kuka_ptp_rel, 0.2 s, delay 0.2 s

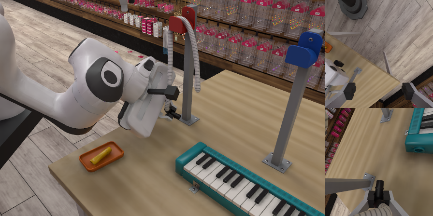R joints 61 55 -27 80 -40 11 -62, 681 188 889, 73 15 -67, -27 -83 -49, 14. L joints -7 -14 0 128 0 66 -8, 532 424 1113, 0 0 -100, 0 100 0, 80. Camera 737 -425 1312, -10 83 -55, 99 12 -1

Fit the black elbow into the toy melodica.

R: PTP_REL {A1 0.72, A2 2.55, A3 -1.02, A4 -3.19, A5 0.50, A6 9.14, A7 -0.77}
R: GRIP(0.0)
